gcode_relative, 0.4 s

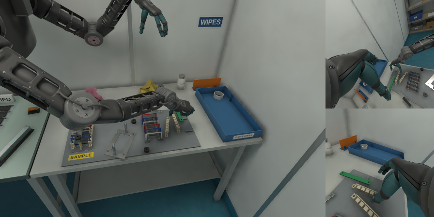R 686 -88 919, 1 35 -94, 100 1 2, 79, tips 15 -1 124, 23 91 125, 6 95 125, -10 40 66. L 567 96 1271, 1 -15 -99, -74 66 -10, 96, tips 15 12 123, 21 -106 124, 4 -106 125, -13 -107 122. Base. Camera 406 -808 1568, 20 75 -63, 98 -21 5

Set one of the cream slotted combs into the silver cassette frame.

T1 G91 G1 X-3.5 Y-3.7 Z-42.3 A0.2 B0.5 C-0.5 S43.7
T1 M100 (thumb) 0.0 15.8 -0.2
T1 M100 (index) -0.3 -17.1 0.4
T1 M100 (middle) -0.1 -16.7 0.0
